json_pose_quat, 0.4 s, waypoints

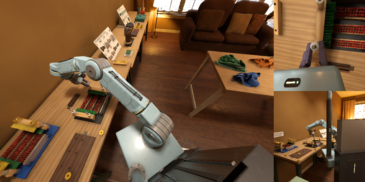R 584 273 919, -22 -50 -84, -91 41 0, 18. Camera 4 150 1466, 52 -28 -81, -47 -88 0
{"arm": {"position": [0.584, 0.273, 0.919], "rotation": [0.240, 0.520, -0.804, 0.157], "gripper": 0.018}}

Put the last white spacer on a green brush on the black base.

{"arm": {"position": [0.584, 0.273, 0.890], "rotation": [0.239, 0.520, -0.805, 0.157], "gripper": 0.000}}
